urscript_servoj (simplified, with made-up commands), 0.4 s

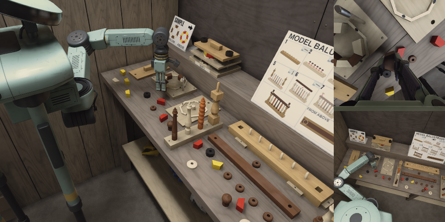R joints -75 108 79 110 69 94 6, 651 127 84, -1 -1 -100, -69 -72 2, 23. Torso joints 619. Base. Camera 113 -821 763, 41 68 -61, 86 -51 0
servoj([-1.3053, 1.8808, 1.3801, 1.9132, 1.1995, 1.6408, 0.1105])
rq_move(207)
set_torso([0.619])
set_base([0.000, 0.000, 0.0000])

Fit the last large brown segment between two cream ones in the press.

servoj([-1.1265, 1.9227, 1.5180, 1.5790, 1.2108, 1.6126, -0.2745])
rq_move(255)
set_base([0.000, 0.000, 0.0001])
